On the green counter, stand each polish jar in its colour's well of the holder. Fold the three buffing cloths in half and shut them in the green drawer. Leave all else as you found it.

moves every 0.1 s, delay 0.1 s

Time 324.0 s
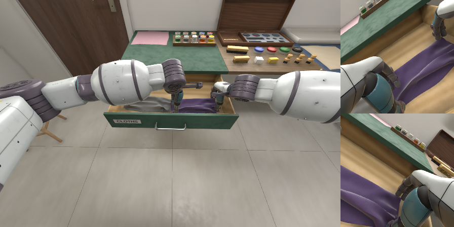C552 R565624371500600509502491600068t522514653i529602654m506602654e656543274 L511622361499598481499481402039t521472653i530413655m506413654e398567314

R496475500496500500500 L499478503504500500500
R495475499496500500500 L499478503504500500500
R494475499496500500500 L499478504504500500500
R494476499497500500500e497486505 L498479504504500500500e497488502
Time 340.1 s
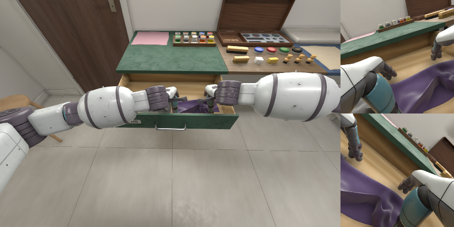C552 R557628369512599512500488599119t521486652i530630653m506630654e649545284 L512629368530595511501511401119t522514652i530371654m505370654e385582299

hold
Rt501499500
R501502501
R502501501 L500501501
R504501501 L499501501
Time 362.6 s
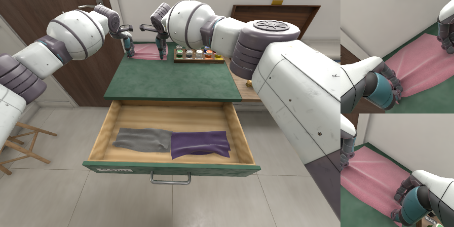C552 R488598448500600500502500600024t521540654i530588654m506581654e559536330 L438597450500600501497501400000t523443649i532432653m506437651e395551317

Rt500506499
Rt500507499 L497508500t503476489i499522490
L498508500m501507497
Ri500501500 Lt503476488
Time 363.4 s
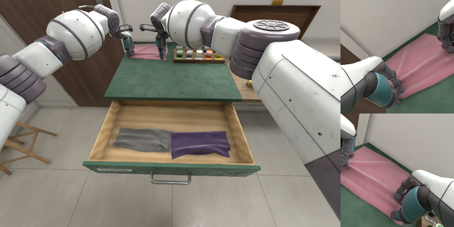C552 R488597447500600500502500600023t521542655i530589654m506581654e559536330 L438597450500600501497501400000t521438648i533435653m505438651e395551317

R501506503
L499508501
Rt500508499
hold
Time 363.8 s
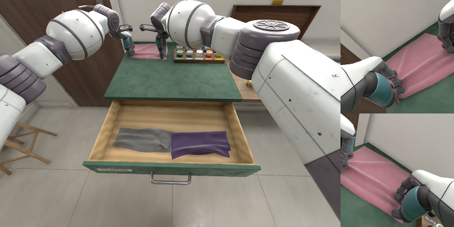C552 R488598448500600500502500600019t521546654i530589654m506581654e559536330 L437597450500600501498501400000t523438648i536437653m506437652e395551317

L500507501
Rm500501500 Lm500509496
Rt502519494i499492499m500496499
Rt504532486i499483496m500492497
Rt505540480i499477494m500488496
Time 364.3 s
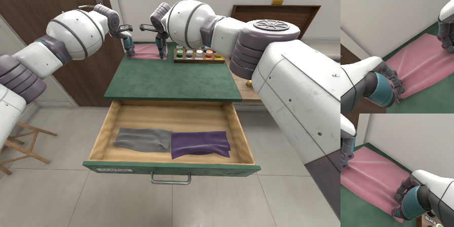C552 R488598448500600500502500600014t521550654i530588654m506581654e559536330 L438597450500600501498501400000t522438648i536438653m505438652e395551317

R500505501t504527485i500481494m500490496 L499507500t504479489
hold
hold
R500505501
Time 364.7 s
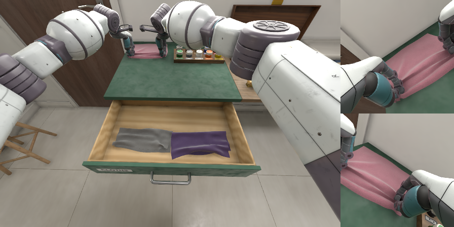C552 R489598448500600501502499600000t523565649i530583653m506577653e559537330 L438597450500600501497501400000t522438648i536438653m505439652e395551317

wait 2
R500503501 L499505500
R499501501 L499502500
R499497500 L499499499
R498493498 L500495497
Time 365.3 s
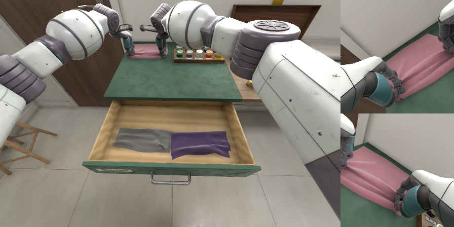C552 R489598448500600500502500600000t523565649i530583653m506577653e559536329 L438597450500600500497500400000t522437648i536438653m505439652e395551316

R499490496 L500492495499499500500
R499489495 L500489494
R500490494499500500500 L500490493
R499491492 L501491492t505485492i495514493
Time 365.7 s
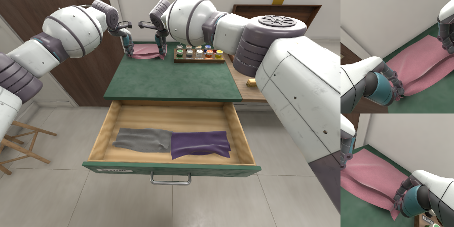C552 R488594446500600500502500600000t523565649i530582653m505577652e561534329 L438594448500600500498500400000t521432645i534441651m506443650e394550316

R499491492 L501492492499500500500
R500493494 L500493494
L501496497i499518491m501503500
R499500499
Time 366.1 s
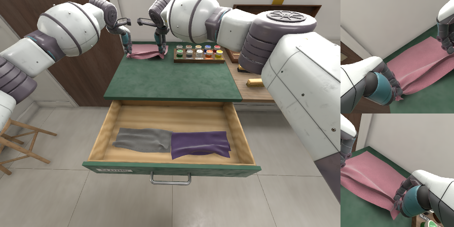C552 R488591443500600500502500600000t523565649i530582653m505577652e564532329 L438590445500600499498499400000t518431645i529439652m505444648e391549314

R499501500
R500500500 Lt505490494i498515493m501501501
Lt503496497i499510496m500499502
Lt502502500i499506499m499497504
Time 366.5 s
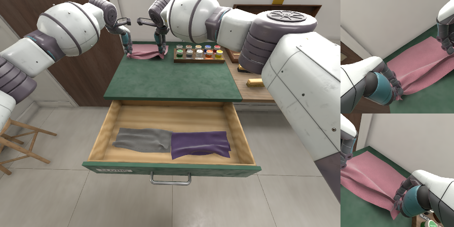C552 R488591443500600499502501600000t523565649i530582653m505577652e564532329 L438591445500600499498499400000t520431645i531439652m506444649e391549314

Lt500509502i500501501m499495505
L500500500t499515504i500496503m498492506
Lt498516504i500495502m498491506
Lt498516504i501494502m498490506
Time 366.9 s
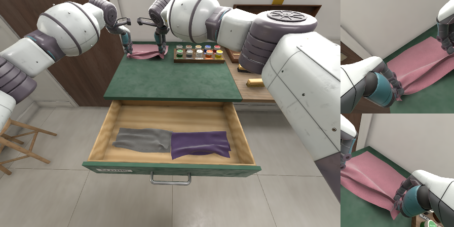C552 R488591443500600499502501600000t523565649i530582653m505577652e564532329 L438591445500600499498499400000t520435645i533439654m506446649e391549314

Lt497515504
Lt497515504i502493502m497490506
Li502492503
Lt496515504
Lt496515504i502491503m497490506
Lt496515504
hold
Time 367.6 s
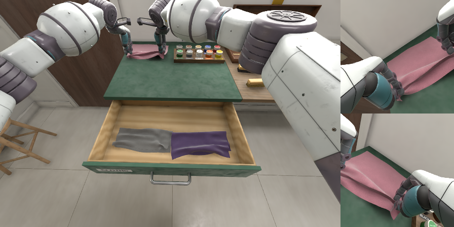C552 R488591443500600499502501600000t523565649i530582653m505577652e564532329 L438590445500600499498499400000t520436644i533441653m505444652e391549314

hold
Lm497492504
hold
Lm498494503
Lt500501501i499503499m500500499
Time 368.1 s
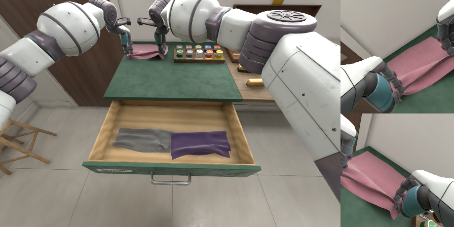C552 R488591443500600499502501600000t523565649i530582653m505577652e564532329 L438590445500600499498499400000t517448647i535432656m502436656e391549314

Lt503483495i498513496m502506496
Lt502511503i498501500m502499499
Lt501511504i498498501m501498501
Lt500512504m501498501
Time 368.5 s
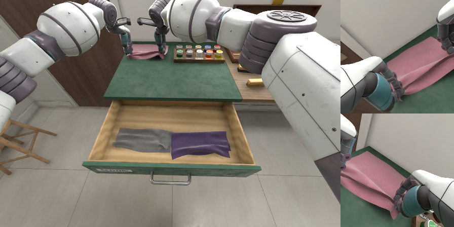C552 R488591443500600499502501600000t523565649i530582653m505577652e564532329 L438590445500600499498499400000t518448648i534437655m503437655e391549314

Lt501504502i499491501m500492500
L499500501t501504501i500490500m500489499
L499499501t501507501i500484501m500487499
L499498502t501510501i499487500m501488500
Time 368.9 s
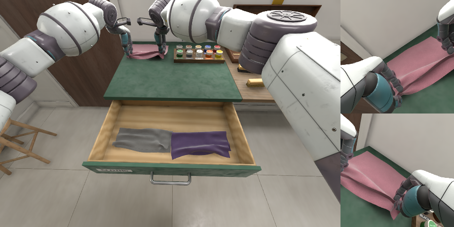C552 R488591443500600499502501600000t523565649i530582653m505577652e564532329 L438590445500600499498499400010t519458651i532428656m504427655e391549314

L499497502t501511501i498489499m501489500
L498497503t501511501i498491499m501489500
L498498503t501509501i499492499m501491500
L498498503t501506501
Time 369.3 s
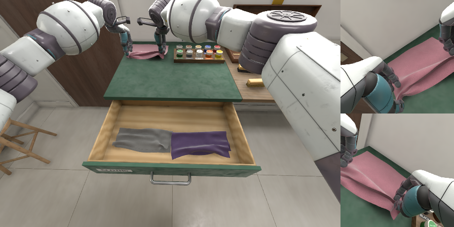C552 R488591443500600499502501600000t523565649i530582653m505577652e564532329 L437589446500600499498499400037t520470652i530413655m505414655e392548315

L499498503501500500500
L498497503
L498498502
L498498502
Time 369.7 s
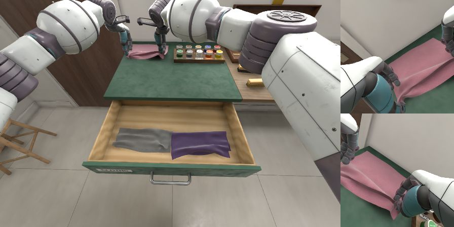C552 R488591443500600499502501600000t523565649i530582653m505577652e564532329 L437588447500600499498499400045t521475653i530409655m505410655e392548315

hold
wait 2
L501501501t501495500i500504500m500504500
L502502501t501497500i499501500m500501500
L504505501500501500500t501488498i499507499m500504499
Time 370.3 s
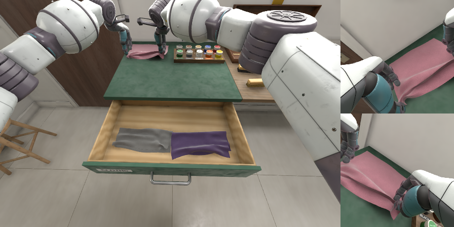C552 R488591443500600499502501600000t523565649i530582653m505577652e564532329 L436588448500600500498500400044t521474653i530410655m505410655e393547315

L505506501t500499500i500502500m500502500
L506507501t500496499i500504499m500502499
L505508501t501485496i500511497m501507498
L504509501t500500501i500501500m500501500
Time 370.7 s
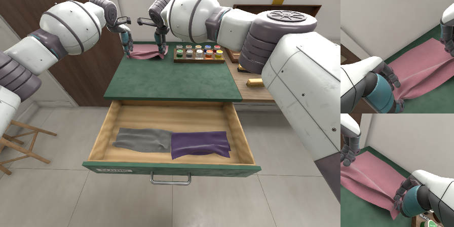C552 R488591443500600499502501600000t523565649i530582653m505577653e564532329 L438590448500600500497500400034t522468653i530415654m506414654e394548316

L503509501t501491498i500506499m500504499
L502508500t499510502i500494502m500498501
L501508500
L500507500t499508502m500498501
